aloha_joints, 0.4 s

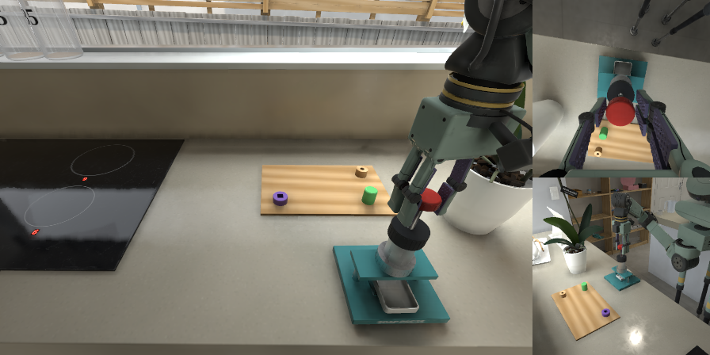R joints 80 111 -52 109 -54 116 -159, 554 -116 206, 0 0 -100, -40 91 0, 47. Torso joints 611. Base. Head 16 37. Camera 239 24 455, 77 22 -61, 27 -96 0
[1.393, 1.933, -0.901, 1.907, -0.949, 2.019, -2.771, 0.39, 0.611, 0.000, 0.000, 0.000, 0.278, 0.651]

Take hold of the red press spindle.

[1.392, 1.934, -0.900, 1.908, -0.949, 2.019, -2.769, 0.00, 0.611, 0.000, 0.000, 0.000, 0.277, 0.650]
